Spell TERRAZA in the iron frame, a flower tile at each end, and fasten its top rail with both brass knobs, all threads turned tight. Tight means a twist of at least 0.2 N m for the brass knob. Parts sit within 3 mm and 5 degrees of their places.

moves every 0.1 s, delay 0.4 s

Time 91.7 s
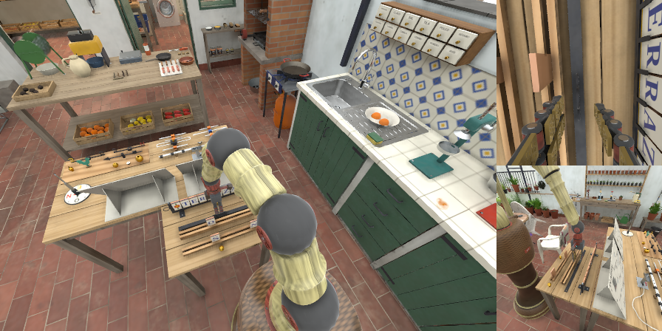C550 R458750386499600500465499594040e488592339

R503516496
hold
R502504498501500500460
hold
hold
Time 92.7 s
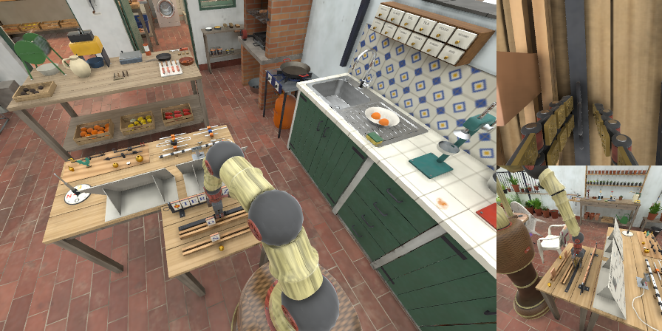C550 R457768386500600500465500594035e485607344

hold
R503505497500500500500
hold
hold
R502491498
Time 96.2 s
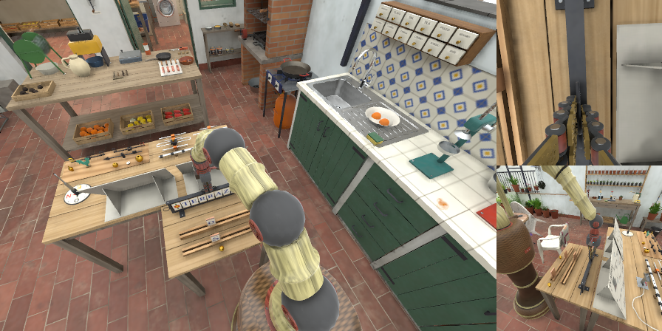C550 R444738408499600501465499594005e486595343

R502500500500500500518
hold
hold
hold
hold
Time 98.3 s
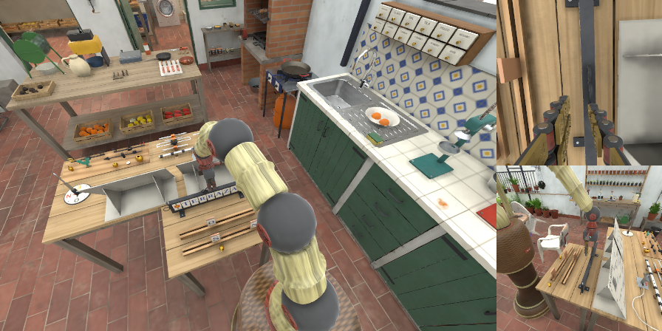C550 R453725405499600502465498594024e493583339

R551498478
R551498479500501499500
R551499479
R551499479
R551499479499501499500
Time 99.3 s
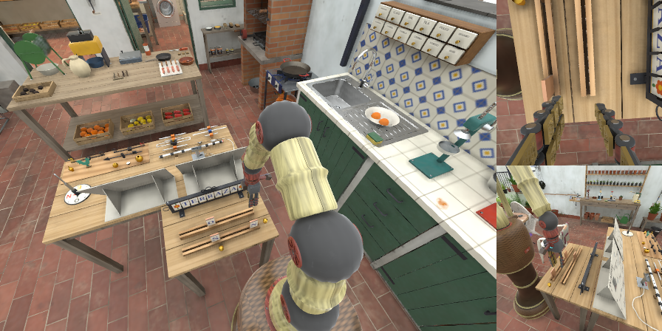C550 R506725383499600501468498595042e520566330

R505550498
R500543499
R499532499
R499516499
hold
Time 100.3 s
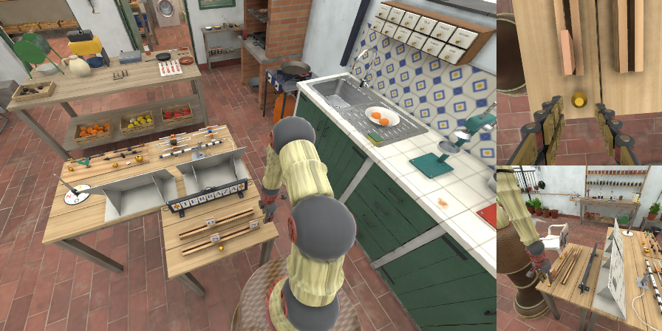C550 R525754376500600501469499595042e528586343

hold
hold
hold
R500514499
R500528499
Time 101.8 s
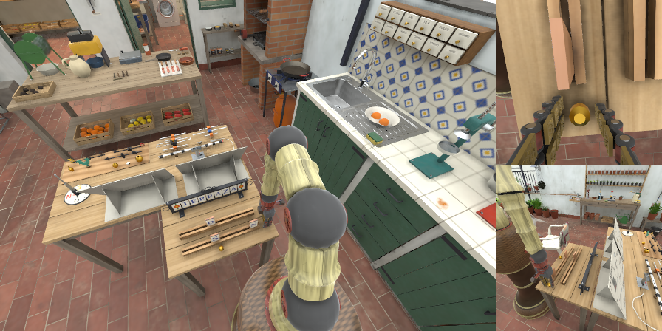C550 R524767376500600501469499595042e527597349

R500498499500500500462
hold
hold
hold
hold
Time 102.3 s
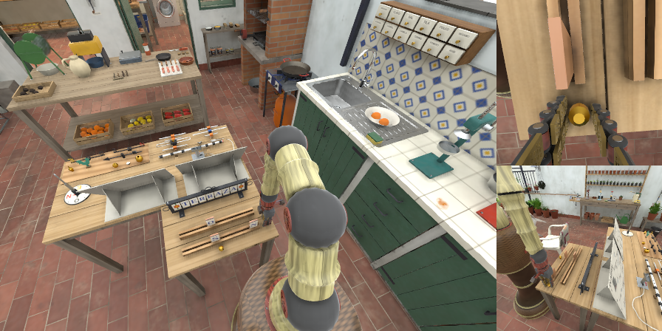C550 R524768376500600501469499595027e527598349

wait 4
R500498498
hold
hold
hold
R500481499
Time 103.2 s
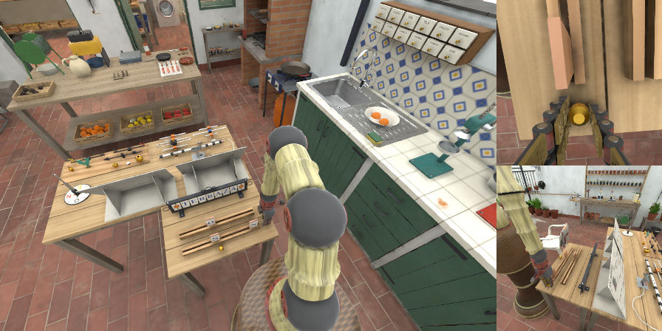C550 R524767376500600501469499595025e527598349

R500463499
R500451500
R500447498
R500445500
R500445500
R498446503
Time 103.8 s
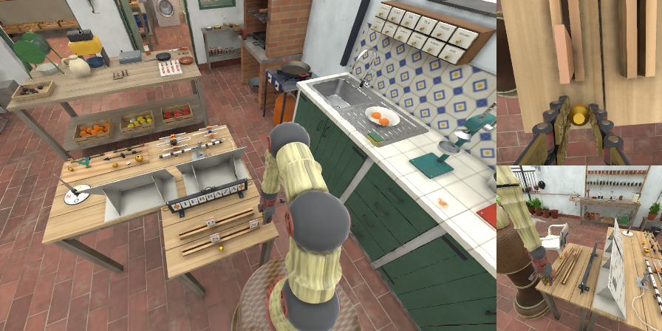C550 R524760375500600501469499595025e527591345

R495448508499498500500
R488460522499486500500
R482475536500473500500
R477488545500467500500
R475495547500467500500
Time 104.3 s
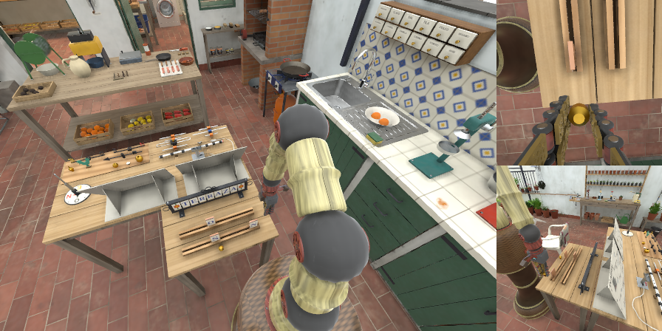C550 R524732376500600501469499595025e528568331

R476498547500467501500
R476498546501467501500
R476497545501468501500
R476497544501467501500
R478499542501466501500
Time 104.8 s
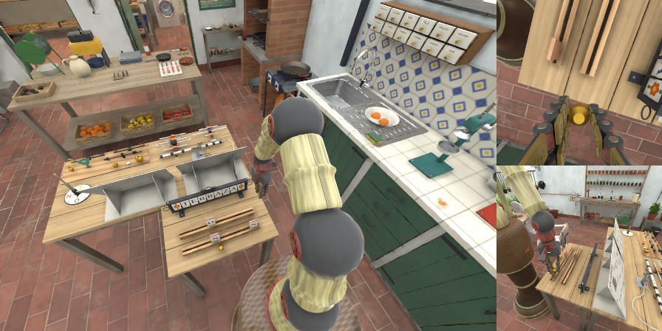C550 R514720395501600500430500572025e524567334

R480501538501467501500
R485505527501479501500
R491509516
R497508506
R500503500
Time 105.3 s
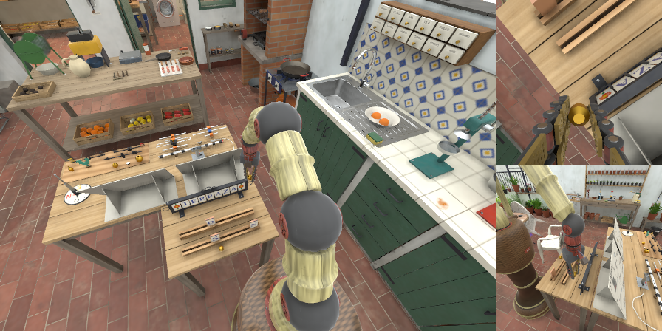C550 R501720420500600500401500517025e518578346

R501500498501500500500
hold
hold
hold
R499510499
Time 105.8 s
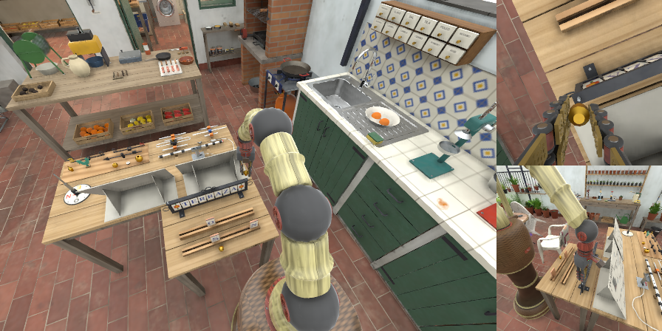C550 R497724428499600500400499498025e516585350

R499519498
R500519498
R500510499
R500506498
R500504498
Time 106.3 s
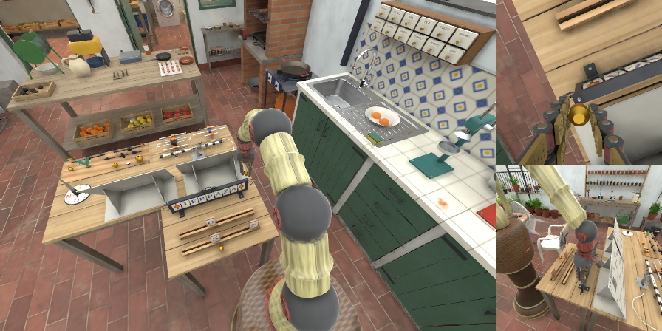C550 R497726429500600501400500498025e515587352

R500502499
R500500499
hold
hold
R500500499501504499500
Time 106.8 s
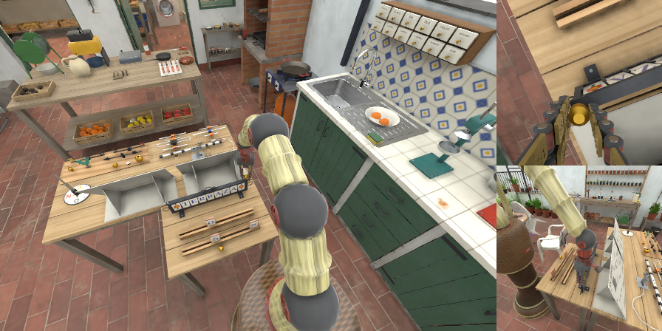C550 R496733428500600501400500498025e514591354

R500501499501511500500
R500501499500528500500
R500500499500546500500
R500500499500554500500
R500500499500555500500
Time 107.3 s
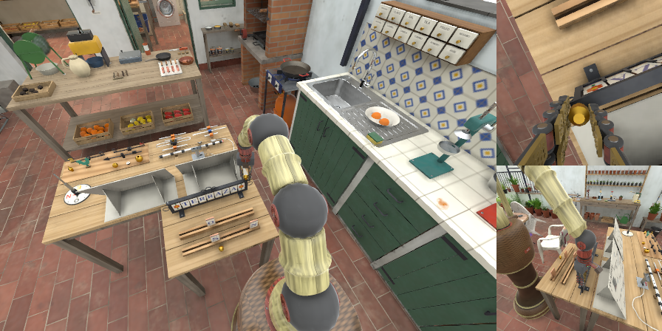C550 R496734428500600501400500500025e514592354

R500500499501555500500
R500500499501556500500
R500500499501556500500
R500500499501556500500
R500500499501556500500
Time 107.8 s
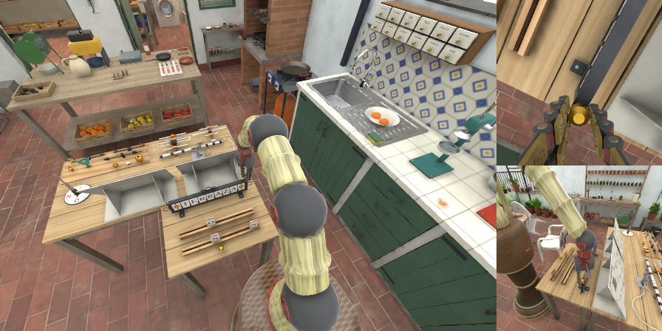C550 R496734429500600501430499571025e514592354

R500500498501555500500
R500500498501555500500
R500500498501556500500
R500500498501556500500
R500500498501556500500
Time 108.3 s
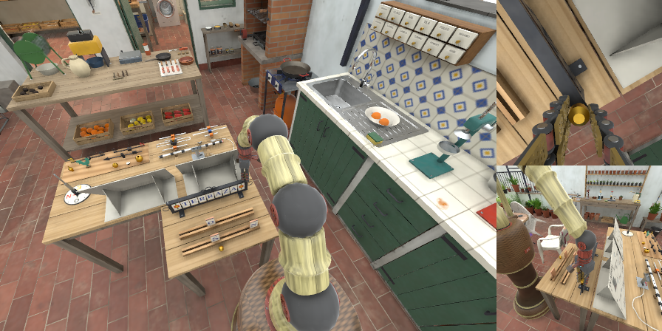C550 R496734429500600501526499597025e514592354

R499500498501556500500
R499500498501555500500
R499500498501555500500
R499499498501556500500
R499499498500556500500
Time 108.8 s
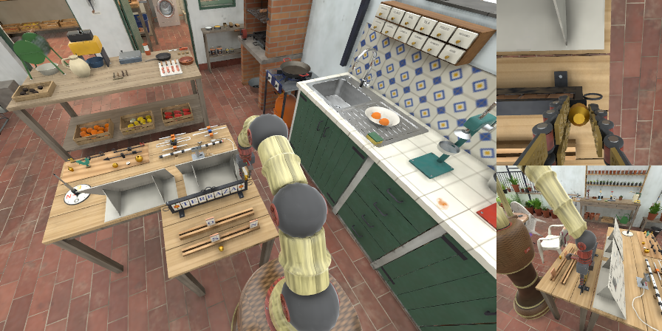C550 R496734429500600501596500527025e514592354

R499499498500555500500
R499499498501555500500
R499499498501556500500
R498499499500556500500
R498499499500556500500
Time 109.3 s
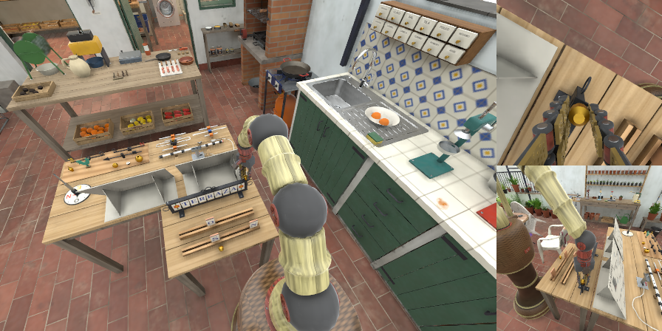C550 R496734429500600501573501431025e514592354

R499499499501556500500
R499499499501555500500
R499499499501555500500
R499499499501552500500
R499499499501533500500
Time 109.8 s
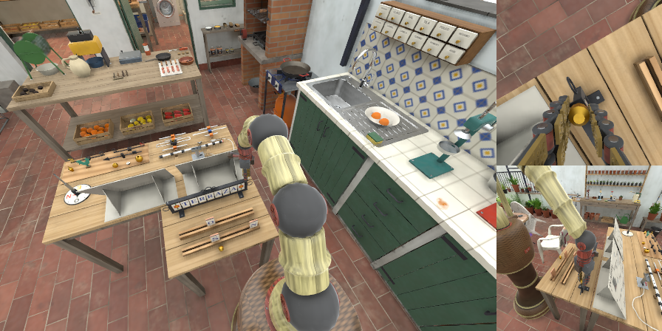C550 R496735429500600501478501402025e514592355

R499499499501512500500
hold
hold
R499499499501501500510
R499499499501501500507
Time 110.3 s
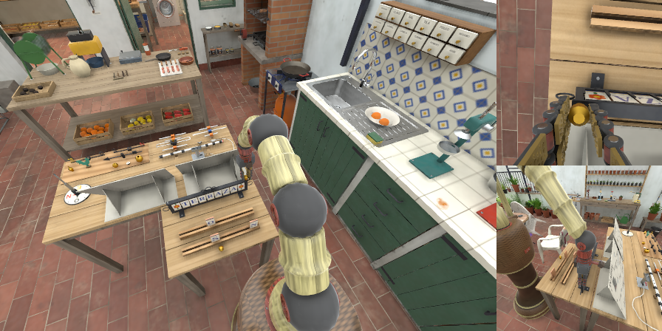C550 R496735428500600501410500455025e514592354

hold
R499499499500495500500
R499499499500476500500
R500499499500456500500
R500498499501446500500
R501497498500444500500
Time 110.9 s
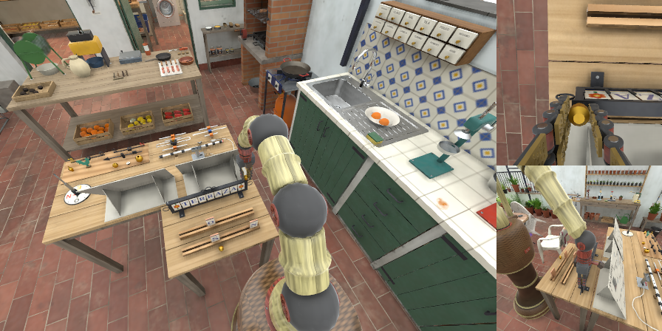C550 R496735428500600501409500458025e514592354

R501497498500444500500
R500498499500445500500
R500499499500445500500
R500499499500444500500
R501499499500444500500
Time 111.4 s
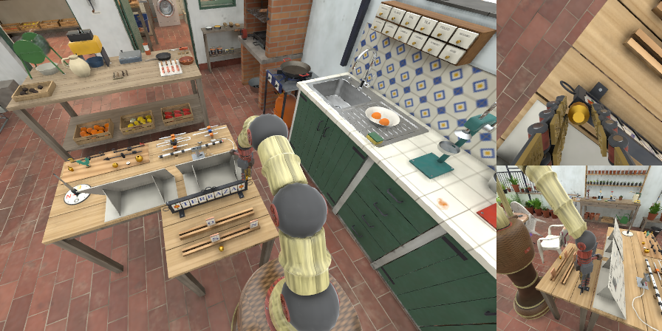C550 R496735428500600501463501407032e514592354

R501498498500444500500
R500498498499444500500
R500498499499445500500
R500498499500445500500
R500498499500444500500
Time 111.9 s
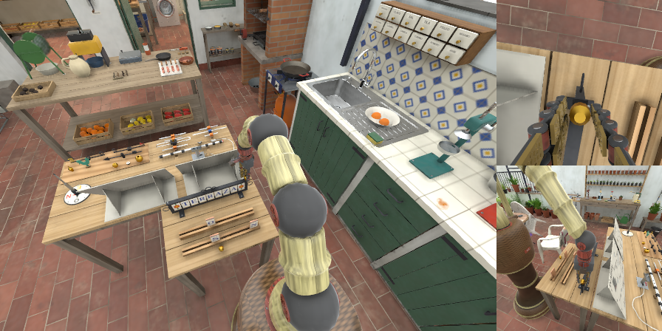C550 R496735428500600501562501422032e514592354

R500498499500444500500
R500499499500444500500
R500498498500444500500
R500498498500444500500
R500498499500445500500
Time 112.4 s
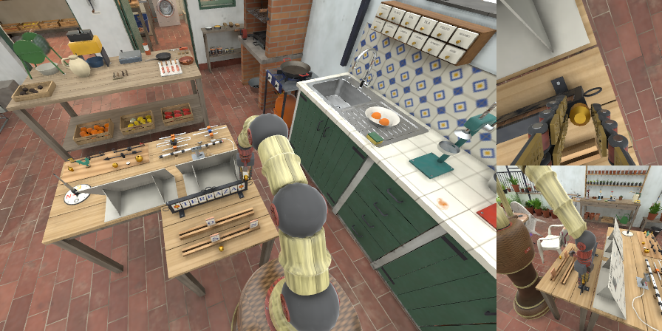C550 R496735428500600501599500514032e514592354

R500499499500445500500
R500498499500444500500
R500498499500444500500
R500498499500444500500
R501498498500445500500
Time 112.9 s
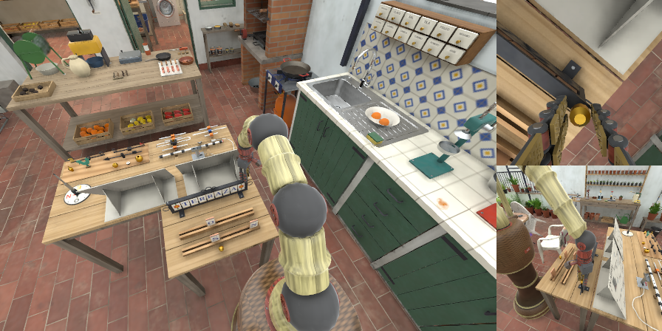C550 R496735428500600501538499593032e514592354

R501498499500445500500
R500498499500444500500
R500498499500444500500
R500498498500448500468
R500499499500467500500
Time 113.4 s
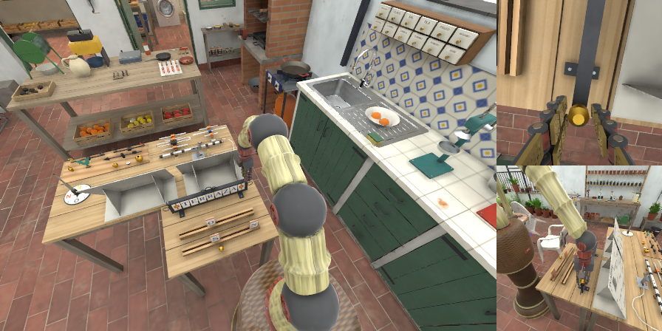C550 R496735428500600501439499579032e514592354

R500499499500487500500
R500499499500498500500
R500498499500505500500
R500498498500524500500
R499498498501545500500
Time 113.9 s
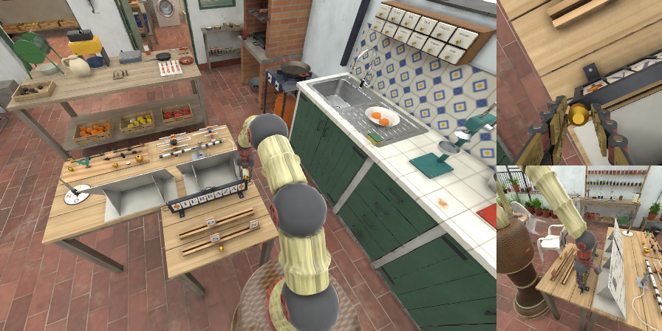C550 R496735428500600501400500501032e514592354

R499498498501554500500
R499498498500556500500
R499498498500556500500
R499498498501556500500
R499498498501556500500
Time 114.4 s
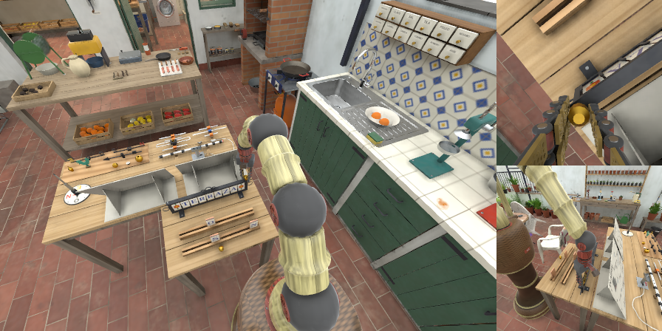C550 R496735428500600501405500533025e514592354

R499498498500556500500
R499498498501555500500
R499498498501555500500
R499498498501556500500
R499498498501556500500
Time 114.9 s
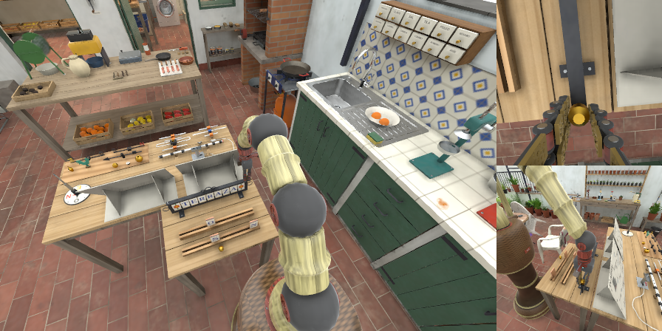C550 R496735428500600501481499598025e514592354

R499498498501556500500
R499498499501556500500
R499498499501556500500
R499498499501556500500
R499498499501556500500
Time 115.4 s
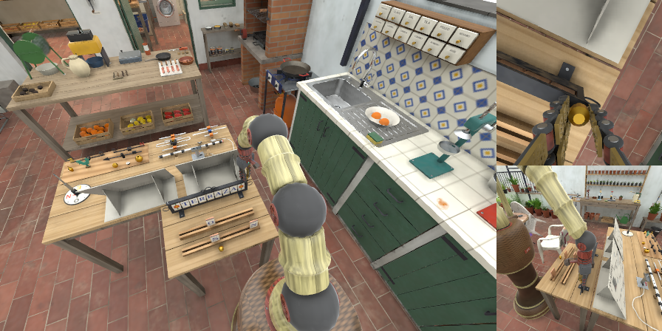C550 R496735428500600501575499566025e514592354

R499497499501556500500
R499497499501556500500
R499497499501556500500
R499497499501556500500
R499497499501556500500
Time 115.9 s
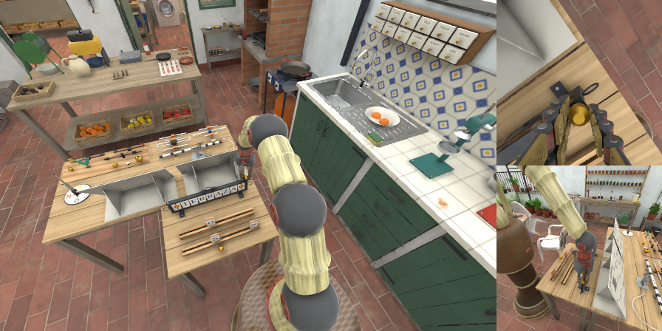C550 R497735428500600501595500469025e514592355

R499497499500556500500
R499497499500556500500
R499497499501555499500
R499497499501555499500
R499497499501556500500
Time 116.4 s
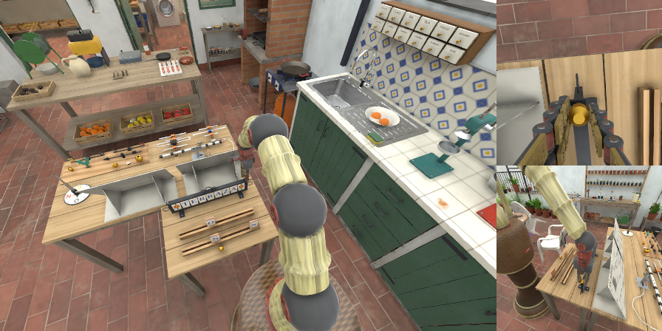C550 R497735428500600501520501402025e514592354

R499497499501552500500
R500497499501533500500
hold
hold
hold
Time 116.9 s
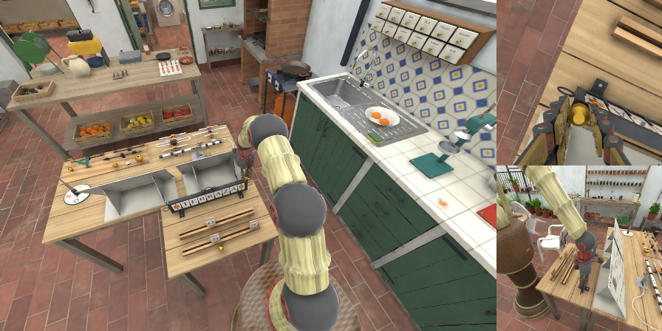C550 R496735428500600501426500433025e514592354

R499497499500501500510
R499497499500501500507
hold
R499497499501495500500
R500498498500476500500
R501499498500456500500
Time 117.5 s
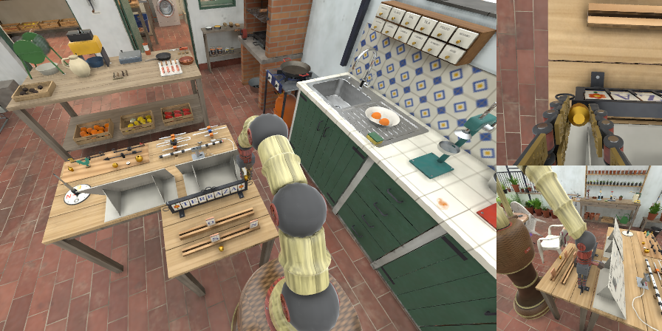C550 R497735428500600501409500458025e514592354

R501499499500446500500
R500499498500444500500
R500498498500444500500
R500498498500445500500
R500498499500445500500
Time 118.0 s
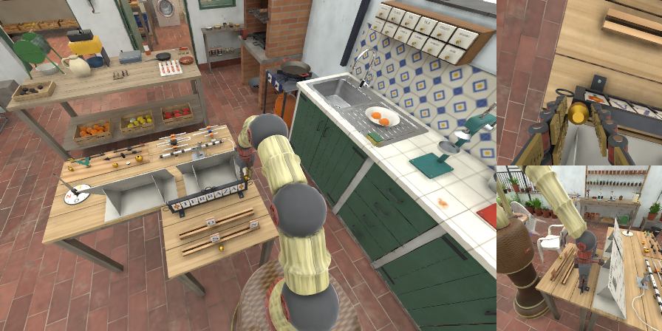C550 R496735429500600501429501430032e514592354

R500498499500444500500
R501498499500444500500
R501498499500444500500
R500498499500444499500
R500498499500445499500
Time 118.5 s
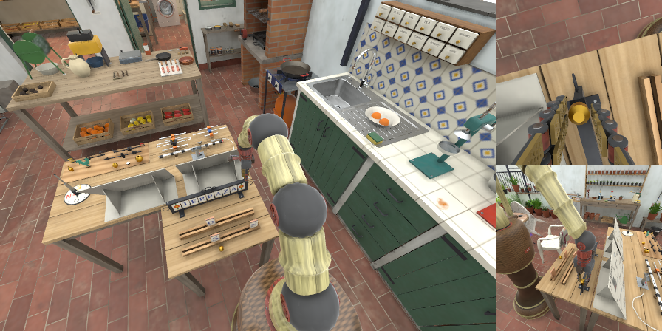C550 R496735428500600501525501403032e514592354

R500499499499445500500
R500499499499444500500
R500498499500444500500
R500498498500444500500
R501498498500444500500
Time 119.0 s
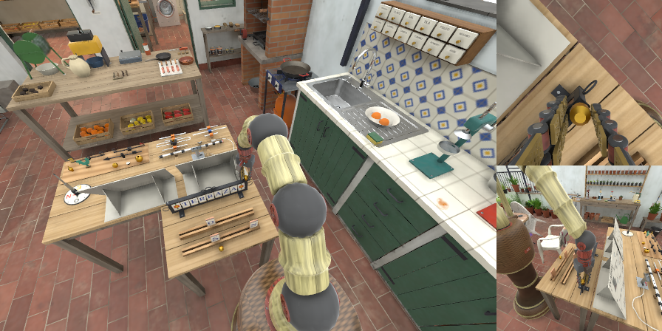C550 R496735428500600501596500473032e514592354

R500498499500445500500
R500498499500445500500
R500498499500444500500
R500498499500444500500
R500498499500444500500
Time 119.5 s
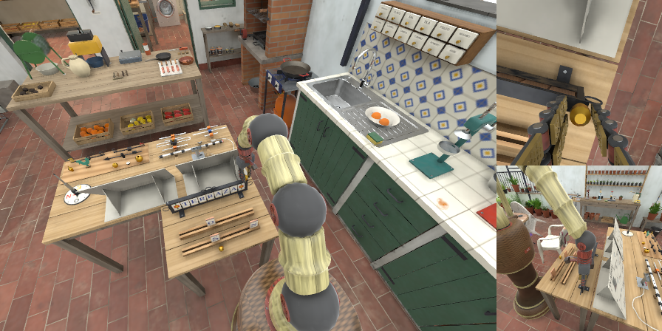C550 R496735428500600501572499570032e514592354

R500498499500444500500
R500498499500445500500
R500498499500445500500
R500498498500444500500
R500498498500444500500
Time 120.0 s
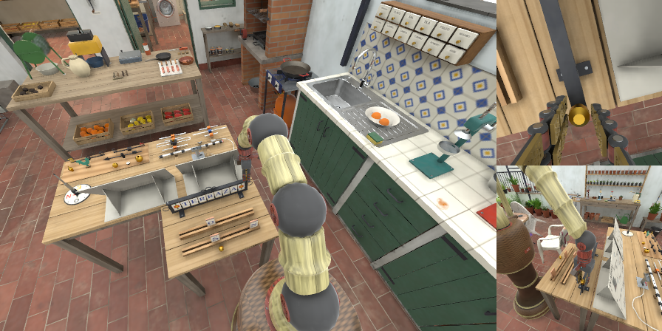C550 R496735428500600501476499597032e514592354

R500498499500448500468
R500499499500467500500
R500499499500487500500
R501499499500498500500
R501498499500505500500
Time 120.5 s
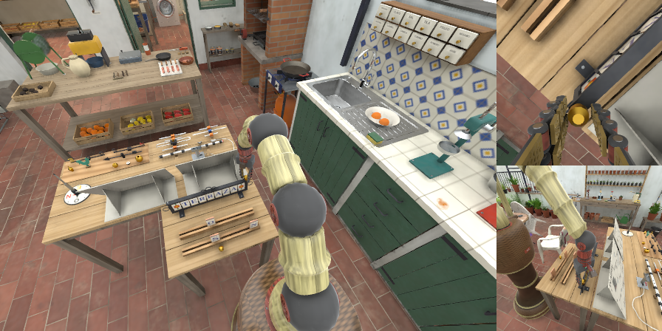C550 R496735428500600501404500528032e514592354

R500498499500524500500
R499498499501545500500
R499498499501554500500
R499498499500556500500
R500498499500556500500
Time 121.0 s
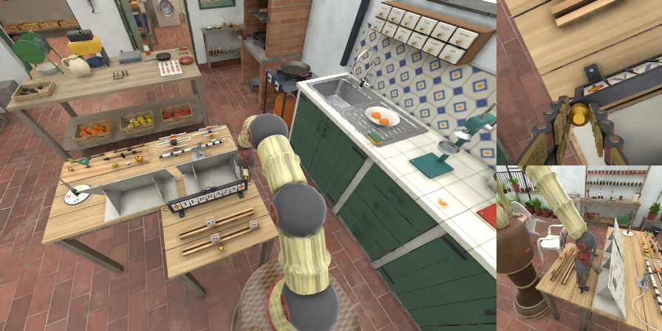C550 R497735428500600501400500501025e514592355

R500498499500556500500
R499498499501556500500
R499498498501555500500
R499498498501555500500
R499498498501556500500
